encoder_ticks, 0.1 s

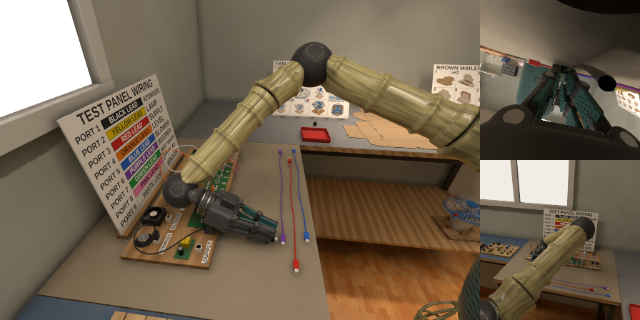R joints 112 25 44 89 -14 -106 44, 606 -112 17, -94 8 -34, -8 -100 0, 11. Torso joints 458. Camera 600 305 462, 15 -85 -51, -98 -17 0
3319,2330,2554,3063,1892,841,2554,11,458

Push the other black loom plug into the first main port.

3319,2330,2551,3063,1887,843,2554,6,458
